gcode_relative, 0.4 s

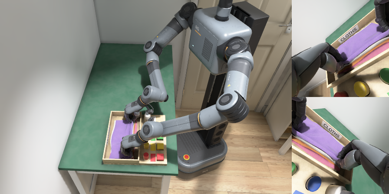R 545 69 44, -1 1 -100, 93 -37 -1, 0, tips 16 46 120, 24 58 124, 6 57 124, -13 52 121. L 616 242 43, 1 0 -100, -93 38 -1, 0, tips 17 -46 120, 25 -59 124, 6 -57 124, -13 -54 121. Base. Camera 758 835 1051, -25 -65 -72, -93 36 0

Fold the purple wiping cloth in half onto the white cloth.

T1 G91 G1 X-0.7 Y0.4 Z-0.8
T1 M100 (thumb) -2.6 -15.0 8.5
T1 M100 (index) 0.9 8.1 3.7
T1 M100 (middle) 0.0 4.9 2.8
T1 M100 (ring) 0.1 3.6 0.0
T2 G91 G1 X-1.4 Y0.5 Z-0.6
T2 M100 (thumb) -2.3 10.2 7.5
T2 M100 (index) 0.9 -6.2 3.9
T2 M100 (middle) 0.0 -3.4 2.2
